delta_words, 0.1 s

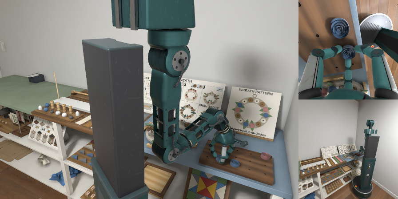R 346 627 804, 0 100 0, -96 0 -28, 38, tips 0 -28 152, 24 14 152, -23 13 152. Base. Camera 1535, 0 38 93, 100 0 0

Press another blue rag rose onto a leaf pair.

R up 25 ccw 1 close 16t500532482i463478473m537479473 B500500500
